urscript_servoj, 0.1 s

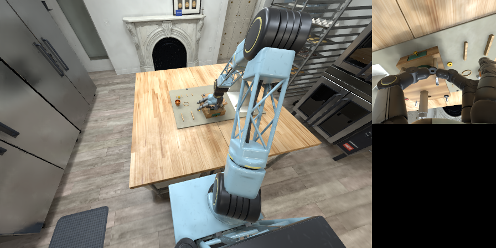R joints 25 33 9 112 -5 19 -85, 722 -196 1071, 29 -3 -96, 31 95 7, 13, tips 0 -22 158, 30 109 168, 0 14 161, -30 115 165. Torso joints 647. Base. Camera 14 186 1794, 62 -14 -77, -22 -98 0
servoj([0.4398, 0.5750, 0.1613, 1.9473, -0.0792, 0.3329, -1.4870])
rq_move(234)
set_thumb([0.000, -0.022, 0.158])
set_index([0.030, 0.109, 0.168])
set_middle([0.000, 0.014, 0.161])
set_ring([-0.030, 0.115, 0.165])
set_torso([0.647])
set_base([0.000, 0.000, 0.0000])

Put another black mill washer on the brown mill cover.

servoj([0.3554, 0.5482, 0.0888, 1.8714, -0.0668, 0.4301, -1.3534])
rq_move(255)
set_thumb([0.000, -0.018, 0.156])
set_index([0.030, 0.105, 0.171])
set_middle([0.000, 0.009, 0.159])
set_ring([-0.030, 0.112, 0.167])
set_base([0.000, 0.000, 0.0001])
